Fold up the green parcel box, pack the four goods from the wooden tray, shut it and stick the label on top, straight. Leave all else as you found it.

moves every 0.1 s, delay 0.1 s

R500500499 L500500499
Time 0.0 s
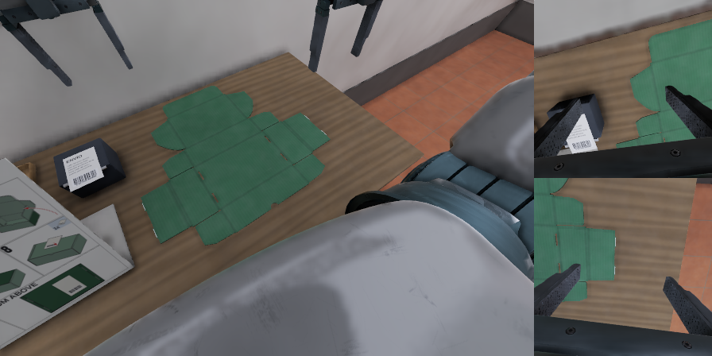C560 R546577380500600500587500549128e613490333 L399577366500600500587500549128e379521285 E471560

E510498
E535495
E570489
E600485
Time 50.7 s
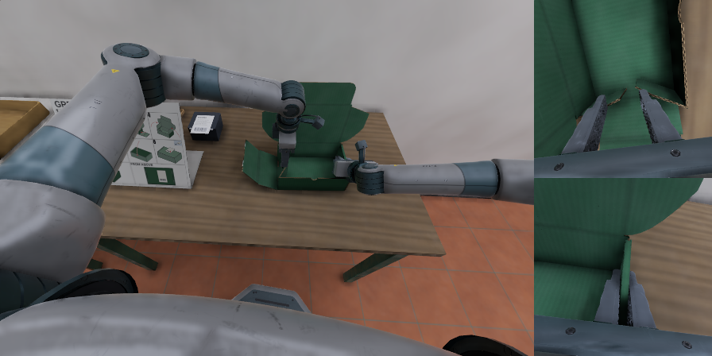C554 R574652383502560580600500498009e640572297 L518641373502599514495514401050e435554352 E509554

R503509502
R503513502
R503517502
R503521502
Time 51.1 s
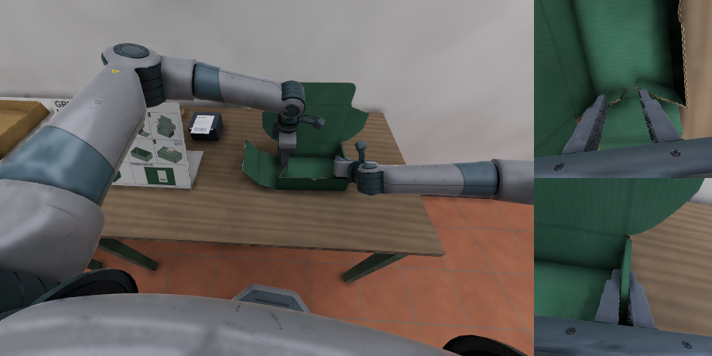C554 R574652383502559580600500498009e641573298 L518641373502599514495514401050e436554352 E509554

R503524502
R503525501
R504525501
R504524501
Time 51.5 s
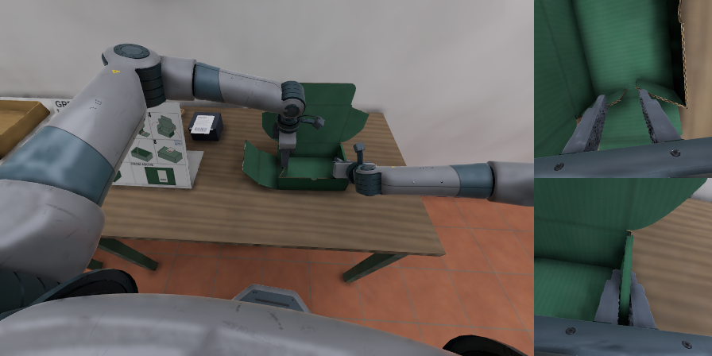C554 R574654384502560580600499498010e640574298 L518641373502599514495514401050e436554353 E509554

Re493516502
hold
hold
hold
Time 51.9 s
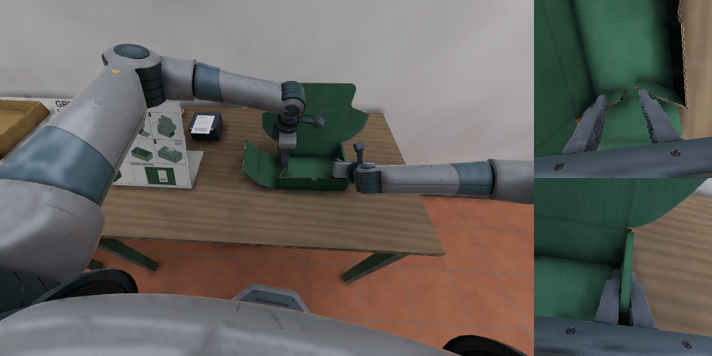C554 R574655384502562578600499498009e640573299 L518641373502599514495514401050e436554353 E509554

R503515503 L498495499
R503510503 L496485497498499501500
R503505503 L488473490494495501500
R503502503 L479465483491489500497
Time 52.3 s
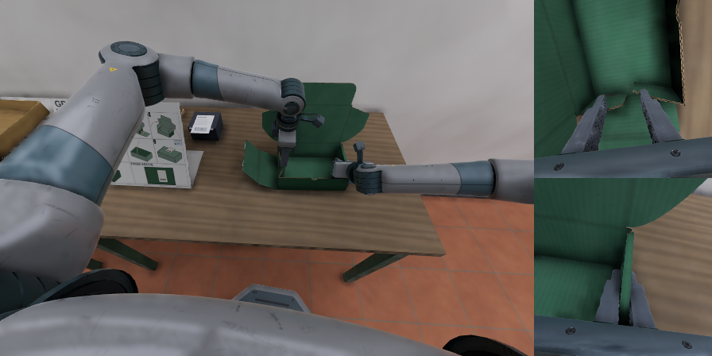C554 R574655383502562578600499498009e640573298 L517638372501599513496513401051e435553352 E509554

R503501503 L472469481490484500500
R503501503504502499495 L470477484491480500497
R502501503504502499500 L472486491494478500500
L474492496496477500496
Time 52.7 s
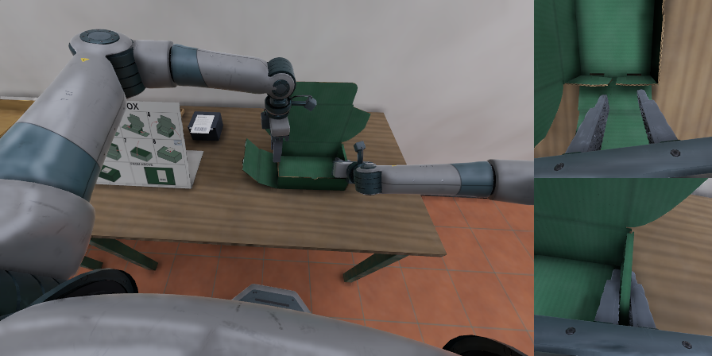C554 R574655383503562579600499497009e640573297 L508628366500600502515502401044e427548351 E509554

L475497499498477500500
L476499501499477500497e479497495
L477499502499477500500e480497495
L477499503500477500496e482496495
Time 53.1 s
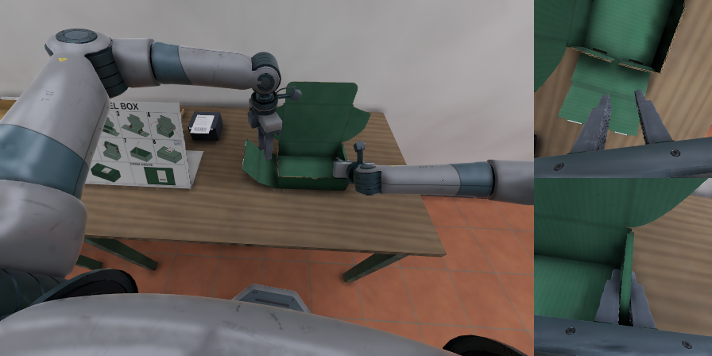C554 R574655383503562579600499496009e640573297 L499627366500600500545500411037e417546348 E509554

L477499503500476500500
L477500503500476500496
L477499503500477500500
L477499503500477500497
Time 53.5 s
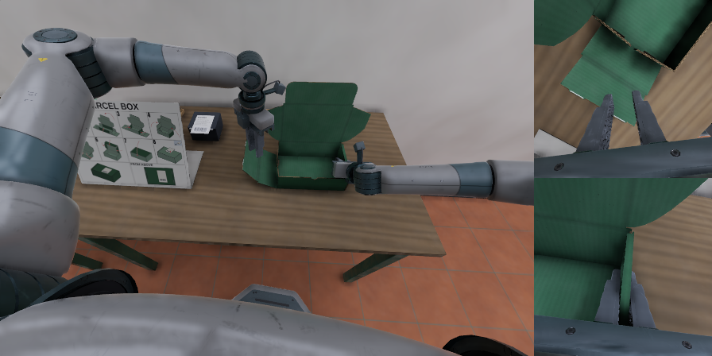C554 R574655383503562579600499496009e640574297 L492626367500600500566500425029e411546347 E509554

L477499503500477500500
L477500502499477500495
L478501502499477499500
L480502503499477497494
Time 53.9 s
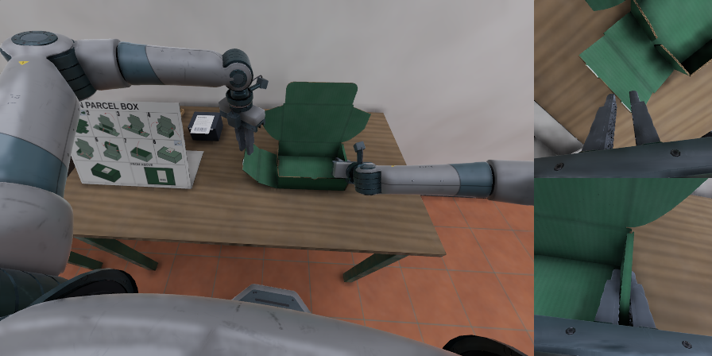C554 R574655383503562579600499496009e640574297 L483626368501600500586499449021e402547344 E509554

L483505503498478494500e476504489
L486507503497479491494
L489510503497481488500
L492510504497482486500
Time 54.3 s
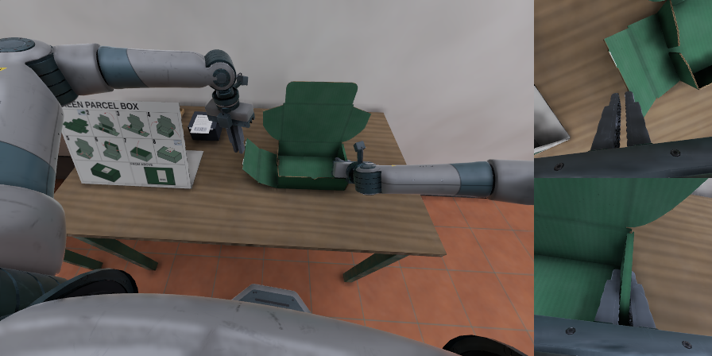C554 R574655383503562579600499496009e640573297 L478628370511599498596489473009e393549339 E509554

L494512504497483485500
L496512504496485484491
L498511504497488486500
L499508503498492489500
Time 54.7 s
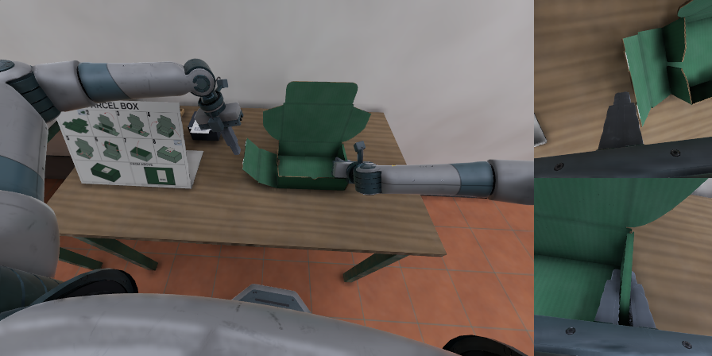C554 R575655383503562579600499496009e640573297 L476632371529596498595471492000e383555333 E509554

L500504501499495493500
L500502500
hold
hold
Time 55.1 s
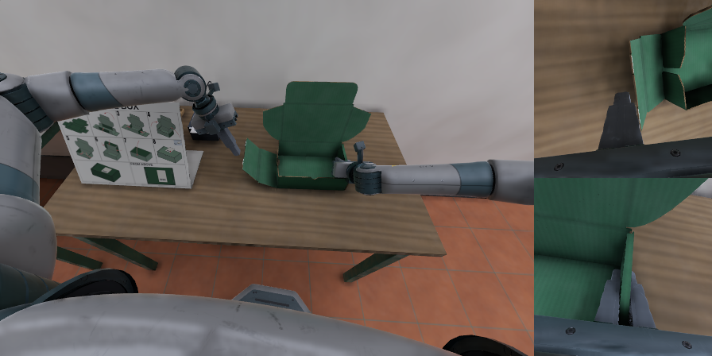C554 R575655383503562579600499496009e640573297 L476633372534594498594466496000e380557331 E509554

hold
L507516502500499496500
L515528503500499494500
L527519502500499497500
L535494500501500503500e531494521
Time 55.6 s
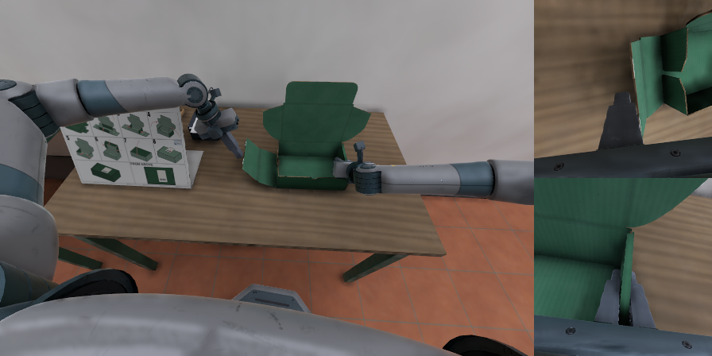C554 R575655383503562579600499496009e640573297 L480639372539592498592461497000e382562331 E509554

L539477499501500508500e540481527
L536475499501500510500e543476527
L534480498501500511500
L533483498501500511500
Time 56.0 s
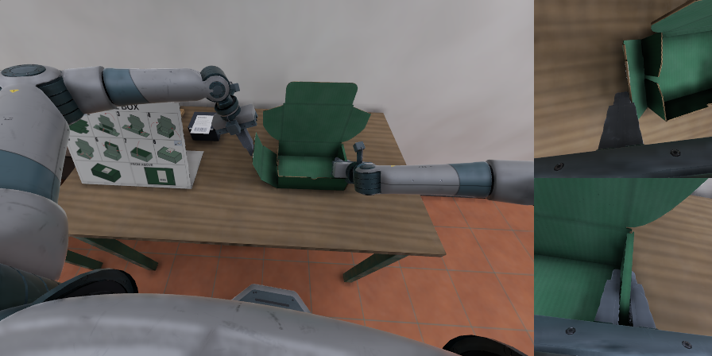C554 R575655383504562579600499496009e640574297 L493632372529596499596471497000e396555341 E509554

L534487498501500511500
L533492498500500511510
L529497498500500511507
L525500499501500510526
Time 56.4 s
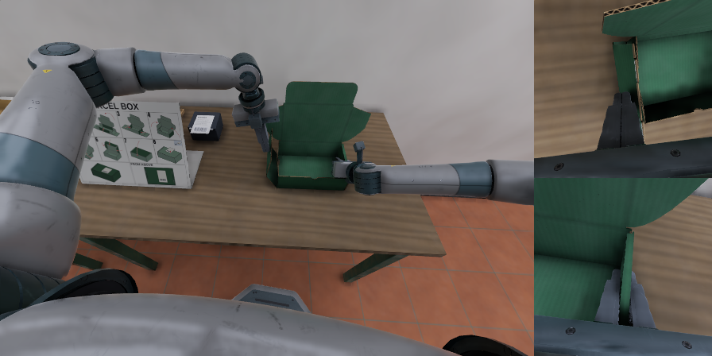C554 R575655383504562579600499496009e639574298 L504628372516599499599484497004e413550348 E509554

L519504499501500510500
L515507499501500510540
L515510499500500509500
L517513499500500507512
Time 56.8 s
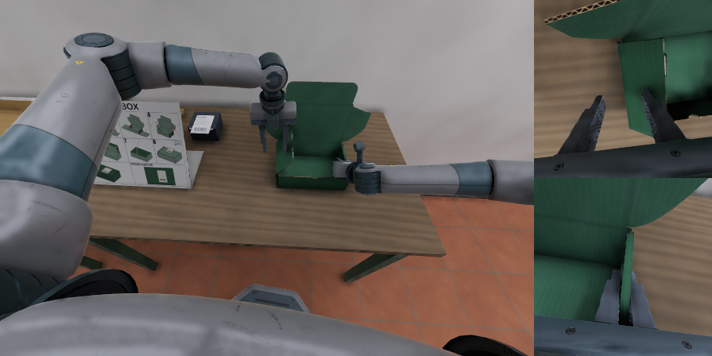C554 R575655383504562579600499496009e639574298 L510630372504600500600496497058e427549351 E509554

L515519499
L513524499502500502515e520509502
L510528503508500500500
L508530507515500500491
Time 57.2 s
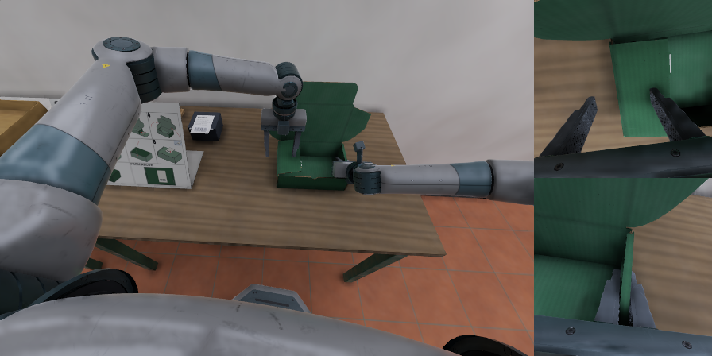C554 R575655383504562579600499496009e639574298 L515636372500600501600500497082e434551352 E509554

L505529511520500499500
L502526513522500499483
L498523513523500499500
L495519513523500499487
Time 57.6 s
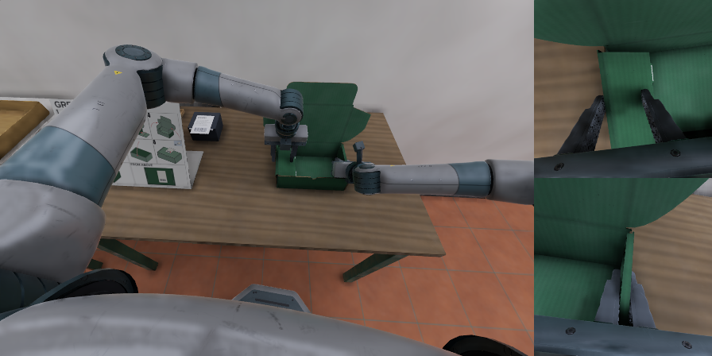C554 R575655383504562578600499495009e639574298 L516647376501596526600500497056e436555352 E509554

L493516513523500500500e503509500
Re499505499 L492512513523500501490e505510501
L492509513523500502500e508510500
L493506513523500502492
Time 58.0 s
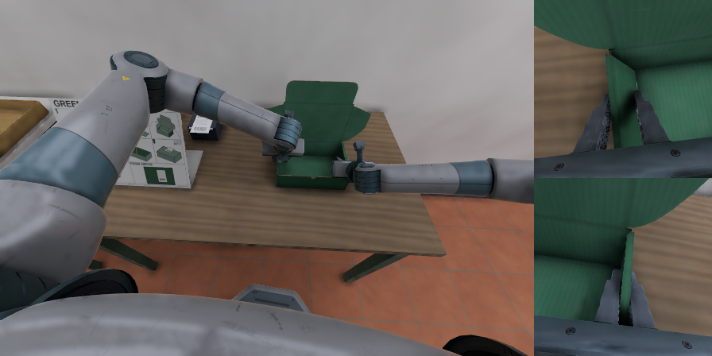C554 R574655383504562579600499495009e639573298 L514651381500586551600501497033e437558352 E509554

L494505513523500502500
L495503514522500501493
L495503514522500499500
L495503514521500498494
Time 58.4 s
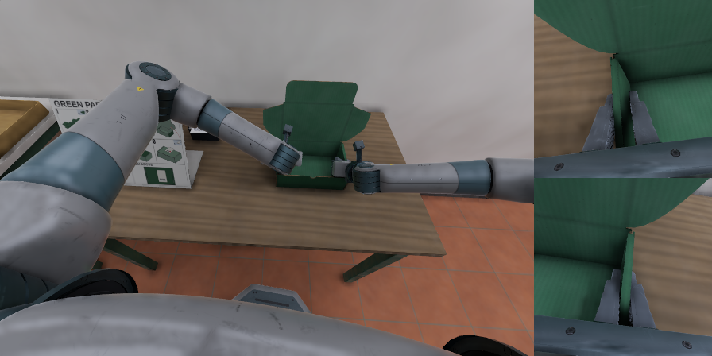C554 R574655383505562578600500494009e639573299 L513651385501569572600502496020e440564351 E509554

L496504510516499499500e508518497
L497505506509499500492e508510498
L497505503503499501491
hold
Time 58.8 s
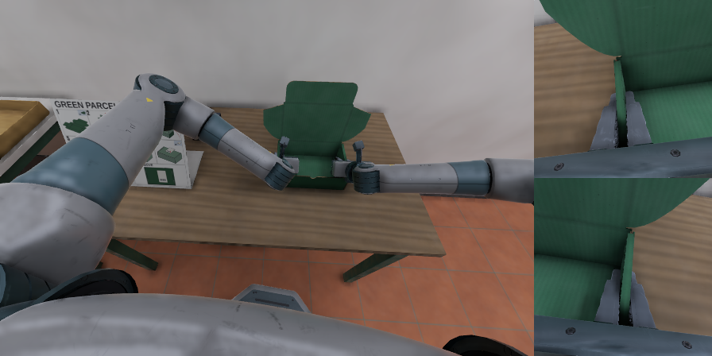C554 R575655384505562579600499495009e639574299 L513652387504559580600500495009e440569351 E509554

L497507503501497502500
L497507502
L496510502
L496515502
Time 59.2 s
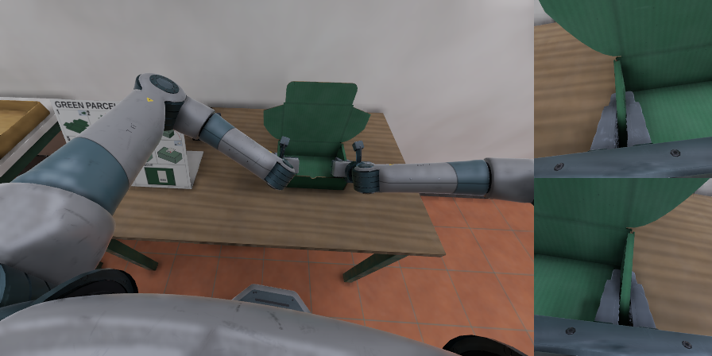C554 R575656384505562578600499495009e639573299 L513653387504560580600500495009e440568351 E509554

L496519502
L496523502502497502508
L496526502
L496523502
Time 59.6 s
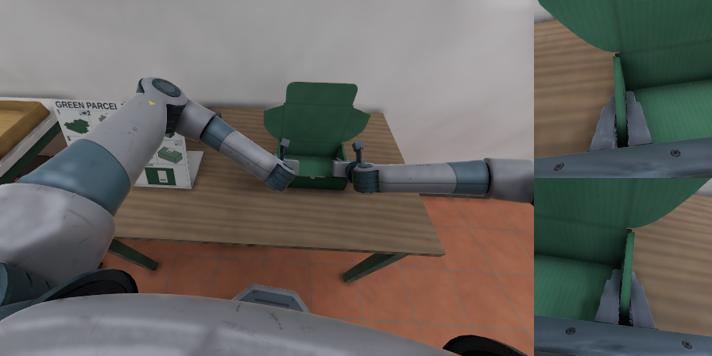C554 R575656384505562578600499494009e639574299 L513655387504562579600500494010e441570351 E509554

L496521503
L496519504506497501500
hold
hold
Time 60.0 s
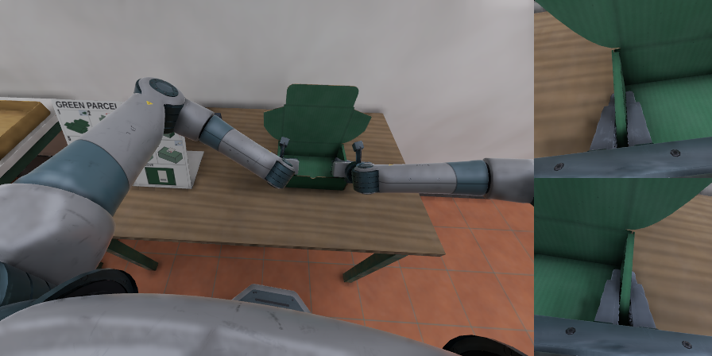C554 R575656384505562578600499494009e639574300 L514657387504565576600500495010e440570351 E509554

hold
R499503505504497499513 L496508505509497502512e512512498
R499503510504497499523 L496501505509497502522e512507499
R499498510 L496494505e509502500
R501490507 L497486503507498501500e505496501
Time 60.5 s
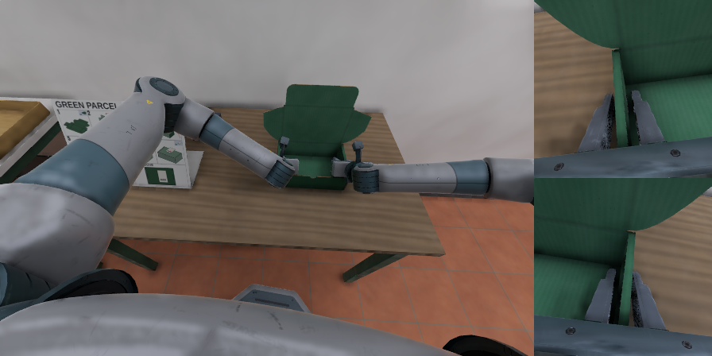C554 R574655384504562578600499496032e639573300 L513656387503564577600501495032e440570351 E509554

R501478496498499500500 L498476494501499500500e499486502
R501465484492500501500 L499465483493499500500e491472504
R500455473485500501500 L498455472485500499500e483459504
R500453466480500501504 L496452466480500499504e481456502
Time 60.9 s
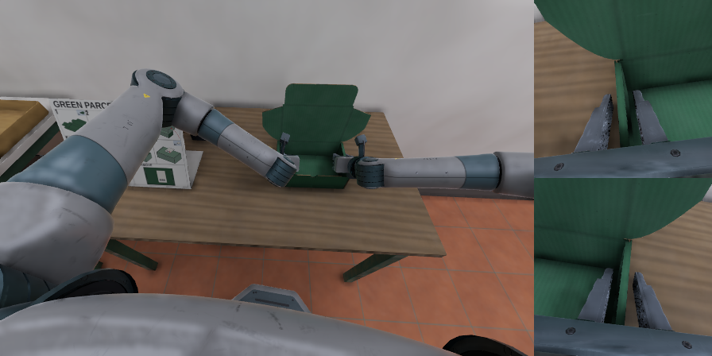C554 R574647382503566575600499497032e641563298 L512647384502566575600501497032e438561351 E509554

R503455464478499501500 L493455464478500500500e477455501
R506460463477497500503e506459496 L488460464477500501511e475459498
R513469467481492497500e510452485 L474468471476500501500e463464494
R519476474485486495503 L460473481476500501512e447468490
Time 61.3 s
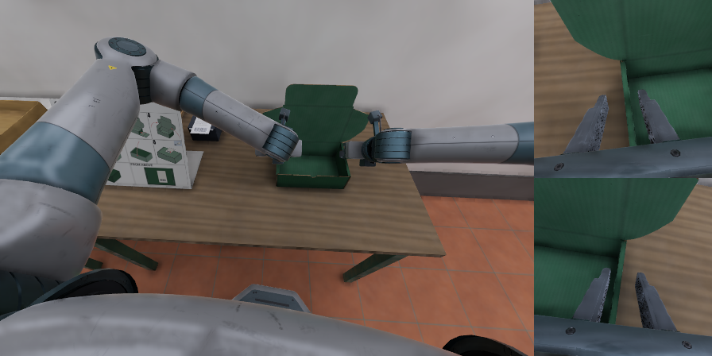C554 R576634372502580560600499498039e645549296 L510634373502581559600500497047e432550351 E509554

R525482483491482493500 L446479491477500500500
R526486489494480492503 L438482497478500500513
R527491492496479492500 L435484501478500500500
R527491493496479492503 L435484502479500501512
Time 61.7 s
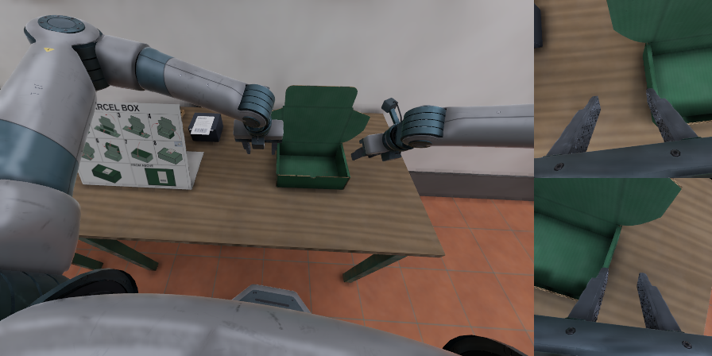C554 R583628365498588548598493517045e649537288 L494627369501593536600500497072e412542347 E509554

R527492493497479492500 L435483502479500501500
R527491493497479492503e512496477 L437484501480500501506
R527492493497478492500 L447486501483499500500e467494480
R527491493497478492503e512502477 L461490501488499500500
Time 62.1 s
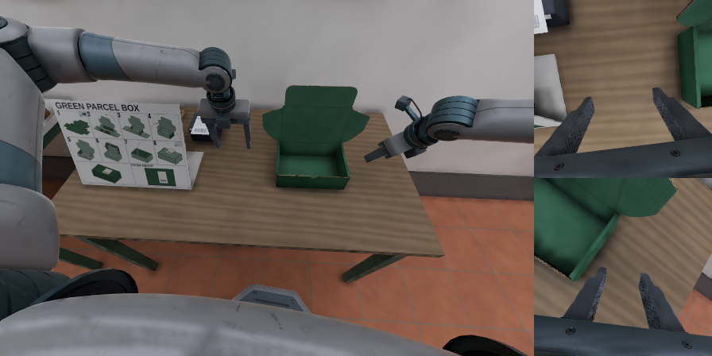C554 R594624362495590543588484545051e655533277 L469620370501600509600500497090e388538336 E509554

R527491493497478492500 L478494500493500501500
R528492493498479492503
R528492493498479492500
R528492493498479492503 L499500499
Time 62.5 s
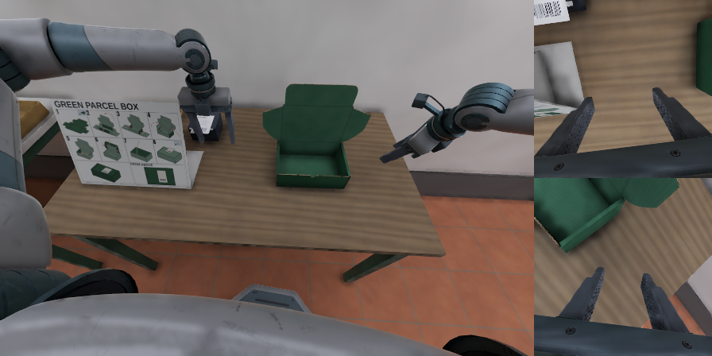C554 R602621361492592539574479564057e658532272 L461617370501600500600499497090e386536334 E509554

R527492493497478492500
R528492492497478491503
R528492492497479491500
R528491493498479492503
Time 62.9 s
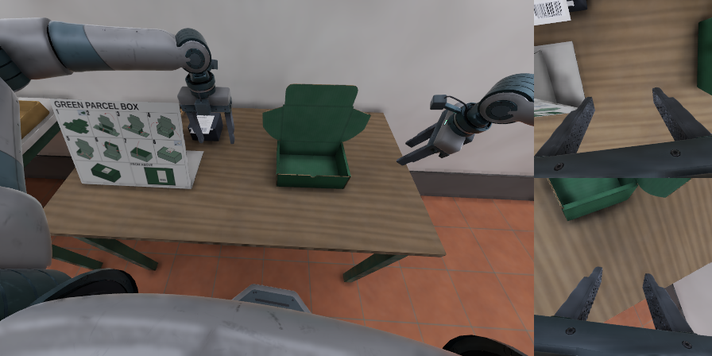C554 R613618358492594534549475583063e661531265 L461617370500600500600500497090e386536334 E509554

R527492493497479492500
R527492493497479492500
R525492494498481492500
R522493494498483494504
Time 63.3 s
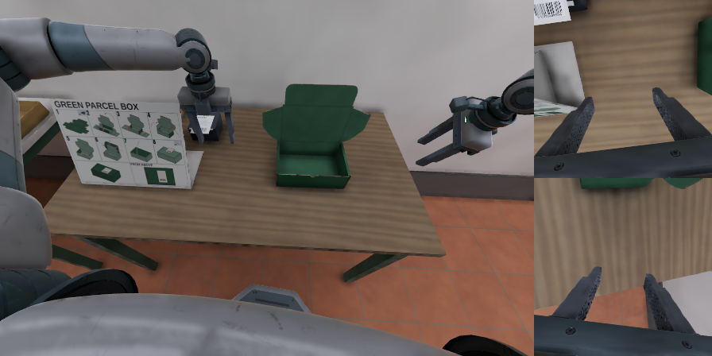C554 R622615356493595529527474593066e662532262 L461617370500600500600500497090e386536334 E509554

R518494495499486495500
R515496496499489495500
R510497497499493497500
hold
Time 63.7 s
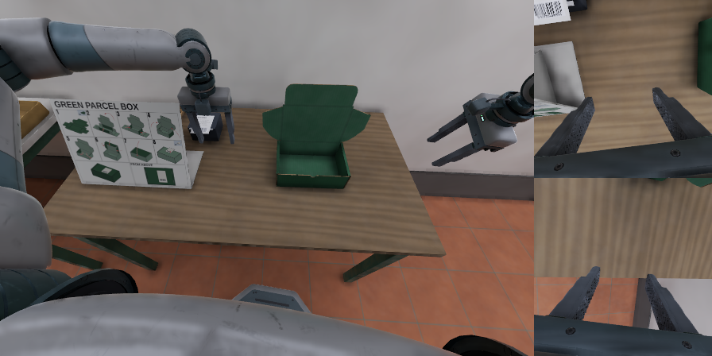C554 R629613355494596526506474596070e663532259 L461617370500600500600500497090e386536334 E509554

hold
hold
hold
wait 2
B506502500
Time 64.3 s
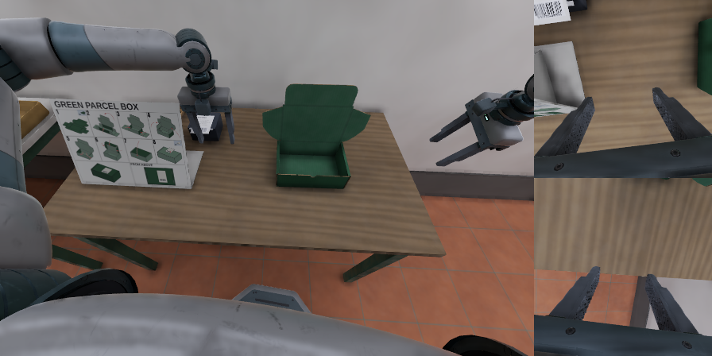C554 R630612354494597525505475597070e663532259 L461617370500600500600500497090e386536334 E509554

B516506500
R499501501 B528510500
B538513500
B546516500
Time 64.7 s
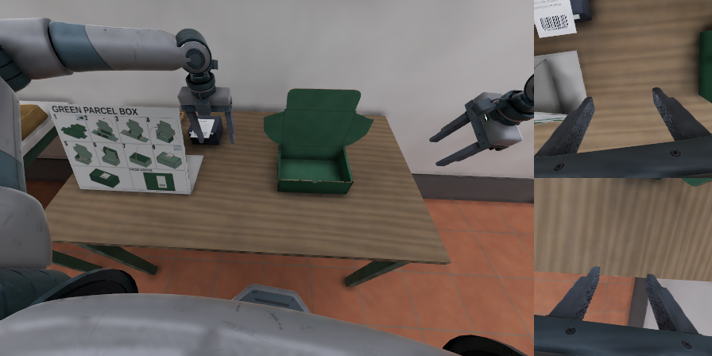C554 R630613355494596526505475597070e663532258 L461617371500600500600500497090e386536333 E509554

B551517500
B552518500
B550517500
B545516500
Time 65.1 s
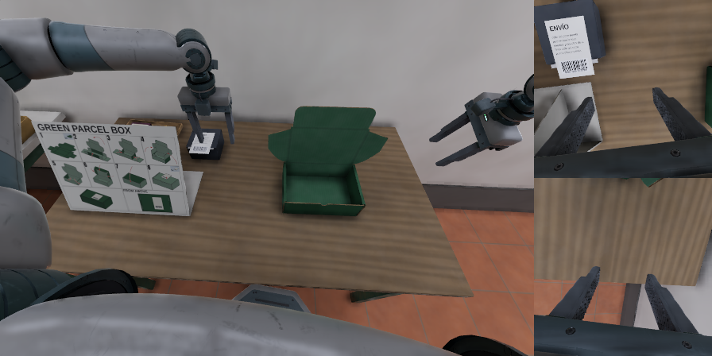C554 R630613354494597525505475597070e663532259 L461617370500600500600500497090e386536333 E509554

B537513500
B528510500
B517505500
hold
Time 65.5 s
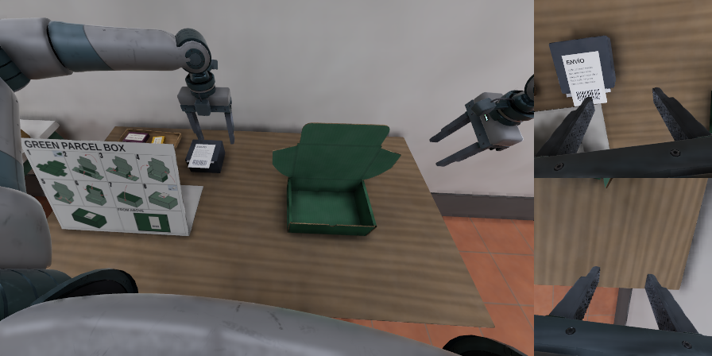C554 R630613354494597525505475597070e663532258 L461617370500600500600500497090e386536333 E509554

hold
hold
hold
hold
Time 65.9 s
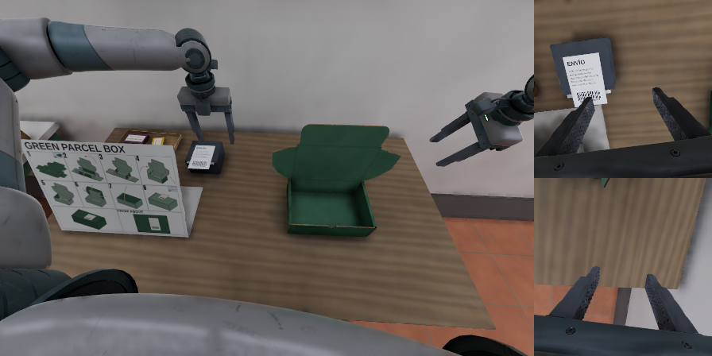C554 R630612355494597525505475597070e663532259 L461617370500600500600500497090e386536334 E509554

hold
hold
hold
hold
